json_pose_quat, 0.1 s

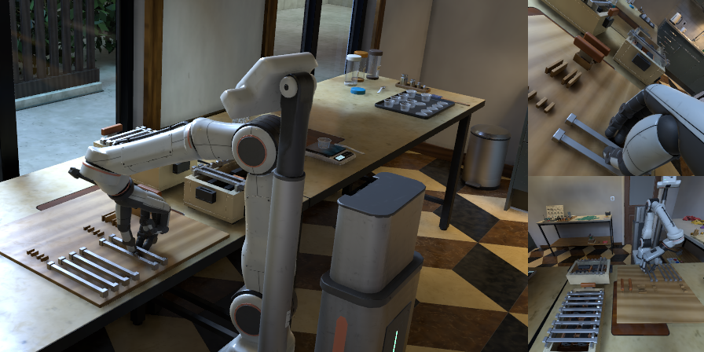R 494 -82 31, 0 0 -100, -2 -100 0, 14, tips 22 49 176, 34 84 178, 9 85 178, -14 57 93, -30 55 85. Base. Camera -575 1061 867, 49 -79 -38, -83 -55 8
{"arm": {"position": [0.494, -0.082, 0.031], "rotation": [0.001, 1.000, -0.011, -0.001], "gripper": 0.014, "thumb": [0.022, 0.049, 0.176], "index": [0.034, 0.084, 0.178], "middle": [0.009, 0.085, 0.178], "ring": [-0.014, 0.057, 0.093], "little": [-0.030, 0.055, 0.085]}, "base": [0.000, 0.000, 0.000]}

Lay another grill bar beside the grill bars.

{"arm": {"rotation": [-0.001, 1.000, -0.011, -0.002], "gripper": 0.015, "thumb": [0.021, 0.049, 0.177], "index": [0.034, 0.083, 0.178], "middle": [0.009, 0.084, 0.178], "little": [-0.030, 0.056, 0.084]}}
